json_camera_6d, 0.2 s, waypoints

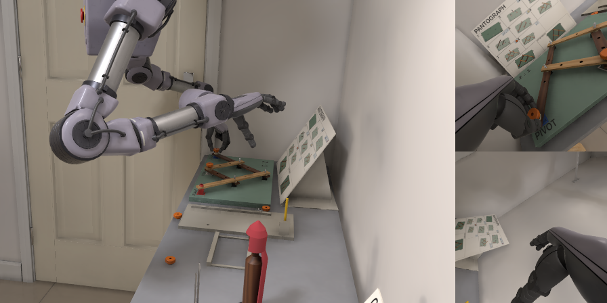R 91 -67 1324, 61 62 49, 48 -78 40, 96, tips 15 -12 123, 26 105 124, 5 106 125, -16 106 122, -40 102 103. L -44 -12 2054, -6 95 31, -98 -12 15, 19, tips 16 -29 125, 22 -63 125, 5 -63 125, -12 -43 55, -28 -40 50. Base. Camera 690, 6 -95 -31
{"right": {"position": [0.091, -0.067, 1.324], "rotation": [-0.632, 0.013, 0.775, 0.477, -0.782, 0.402], "gripper": 0.096, "thumb": [0.015, -0.012, 0.123], "index": [0.026, 0.105, 0.124], "middle": [0.005, 0.106, 0.125], "ring": [-0.016, 0.106, 0.122], "little": [-0.040, 0.102, 0.103]}, "left": {"position": [-0.044, -0.012, 2.054], "rotation": [-0.179, 0.297, -0.938, -0.982, -0.117, 0.151], "gripper": 0.019, "thumb": [0.016, -0.029, 0.125], "index": [0.022, -0.063, 0.125], "middle": [0.005, -0.063, 0.125], "ring": [-0.012, -0.043, 0.055], "little": [-0.028, -0.040, 0.050]}, "base": [0.000, 0.000, 0.000]}

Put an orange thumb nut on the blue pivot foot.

{"right": {"position": [0.091, -0.067, 1.323], "rotation": [-0.632, 0.013, 0.775, 0.477, -0.781, 0.402], "gripper": 0.096, "thumb": [0.015, -0.012, 0.123], "index": [0.026, 0.105, 0.124], "middle": [0.005, 0.106, 0.125], "ring": [-0.016, 0.106, 0.122], "little": [-0.040, 0.102, 0.103]}, "left": {"position": [-0.045, -0.013, 2.053], "rotation": [-0.167, 0.298, -0.940, -0.984, -0.113, 0.139], "gripper": 0.005, "thumb": [0.016, -0.030, 0.125], "index": [0.022, -0.063, 0.125], "middle": [0.005, -0.062, 0.124], "ring": [-0.012, -0.043, 0.055], "little": [-0.027, -0.039, 0.051]}, "base": [0.000, 0.000, 0.000]}
